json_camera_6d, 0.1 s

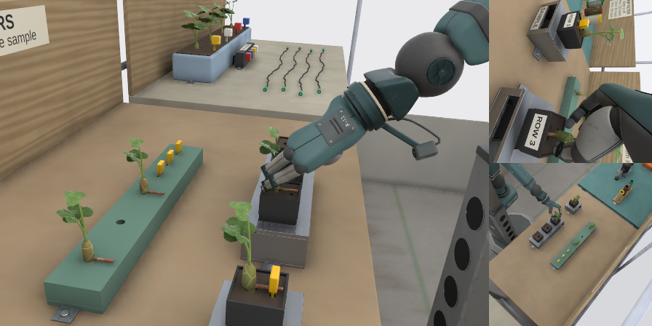R 47 24 608, -47 46 75, -72 28 -63, 14, tips 15 26 125, 15 67 126, 6 44 74. Base. Camera 1199, 5 -91 -41
{"arm": {"position": [0.047, 0.024, 0.608], "rotation": [0.502, 0.840, -0.203, -0.725, 0.281, -0.629], "gripper": 0.014, "thumb": [0.015, 0.026, 0.125], "index": [0.015, 0.067, 0.126], "middle": [0.006, 0.044, 0.074]}, "base": [0.000, 0.000, 0.000]}

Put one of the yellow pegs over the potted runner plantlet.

{"arm": {"position": [0.054, 0.012, 0.580], "rotation": [0.518, 0.835, -0.184, -0.699, 0.289, -0.654], "gripper": 0.019, "thumb": [0.015, 0.022, 0.124], "index": [0.015, 0.070, 0.126], "middle": [0.006, 0.044, 0.074]}, "base": [0.000, 0.000, 0.000]}
